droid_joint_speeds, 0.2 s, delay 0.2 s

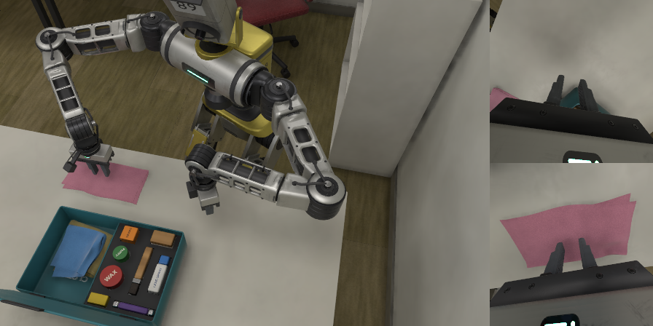R joints 87 46 -102 111 -98 77 38, 406 -177 46, 1 0 -100, 46 -89 1, 28. L joints 89 59 -87 133 90 -92 39, 319 198 130, 1 0 -100, 57 82 1, 28. Torso joints 330. Base. Camera 688 625 1132, -44 -36 -82, -62 78 0

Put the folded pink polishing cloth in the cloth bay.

[0.00, 0.00, 0.00, 0.00, 0.00, 0.00, 0.00, 0.74, 0.00, 0.02, 0.00, 0.00, 0.01, 0.01, -0.01, 0.74, 0.000, 0.000, 0.000, 0.00]
